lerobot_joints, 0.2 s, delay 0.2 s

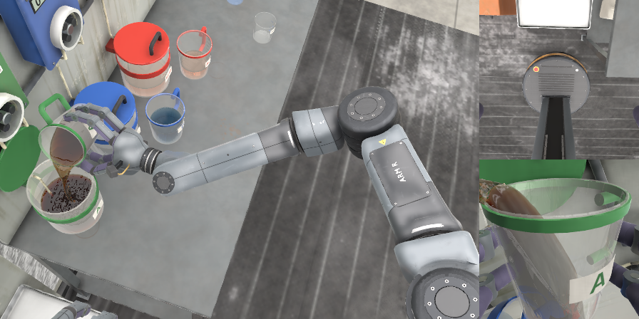R joints 59 69 -90 93 132 38 -21, 806 -461 258, 100 -4 -6, 4 -45 89, 93, tips 22 -57 176, 22 55 176, -22 52 176, -22 -55 176. L joints 96 30 -83 94 -84 100 -25, 536 -12 460, 0 0 -100, 0 -100 0, 151, tips 22 88 176, 22 -88 176, -22 -88 176, -22 88 176. Torso joints 852. Camera 368 -57 1173, 6 -46 -88, -95 -31 10
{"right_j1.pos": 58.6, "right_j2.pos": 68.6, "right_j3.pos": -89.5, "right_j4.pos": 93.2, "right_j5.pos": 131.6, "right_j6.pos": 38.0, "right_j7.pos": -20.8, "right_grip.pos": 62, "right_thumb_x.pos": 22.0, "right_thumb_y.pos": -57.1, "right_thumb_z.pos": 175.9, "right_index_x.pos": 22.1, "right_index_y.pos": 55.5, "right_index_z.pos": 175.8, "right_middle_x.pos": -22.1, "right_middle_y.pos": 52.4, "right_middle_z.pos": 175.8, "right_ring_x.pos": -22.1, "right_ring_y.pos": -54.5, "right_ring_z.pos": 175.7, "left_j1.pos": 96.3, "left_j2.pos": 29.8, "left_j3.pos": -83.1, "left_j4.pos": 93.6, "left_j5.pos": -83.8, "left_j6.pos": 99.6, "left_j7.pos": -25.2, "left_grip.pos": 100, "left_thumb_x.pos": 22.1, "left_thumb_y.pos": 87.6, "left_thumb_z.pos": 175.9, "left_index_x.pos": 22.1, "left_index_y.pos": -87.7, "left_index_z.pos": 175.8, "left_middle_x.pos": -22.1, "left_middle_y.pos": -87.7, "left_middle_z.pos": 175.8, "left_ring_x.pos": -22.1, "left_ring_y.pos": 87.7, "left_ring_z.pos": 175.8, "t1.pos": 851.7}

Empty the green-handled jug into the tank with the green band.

{"right_j1.pos": 58.9, "right_j2.pos": 68.3, "right_j3.pos": -90.2, "right_j4.pos": 93.6, "right_j5.pos": 131.5, "right_j6.pos": 39.6, "right_j7.pos": -28.2, "right_grip.pos": 52, "right_thumb_x.pos": 22.0, "right_thumb_y.pos": -26.1, "right_thumb_z.pos": 171.9, "right_index_x.pos": 22.1, "right_index_y.pos": 11.6, "right_index_z.pos": 167.8, "right_middle_x.pos": -22.1, "right_middle_y.pos": 9.6, "right_middle_z.pos": 166.8, "right_ring_x.pos": -22.1, "right_ring_y.pos": -10.5, "right_ring_z.pos": 166.7, "left_j1.pos": 96.3, "left_j2.pos": 29.9, "left_j3.pos": -83.1, "left_j4.pos": 93.7, "left_j5.pos": -83.8, "left_j6.pos": 99.6, "left_j7.pos": -25.2, "left_grip.pos": 100, "left_thumb_x.pos": 22.1, "left_thumb_y.pos": 87.6, "left_thumb_z.pos": 175.9, "left_index_x.pos": 22.1, "left_index_y.pos": -87.7, "left_index_z.pos": 175.8, "left_middle_x.pos": -22.1, "left_middle_y.pos": -87.7, "left_middle_z.pos": 175.8, "left_ring_x.pos": -22.1, "left_ring_y.pos": 87.7, "left_ring_z.pos": 175.8, "t1.pos": 851.9}
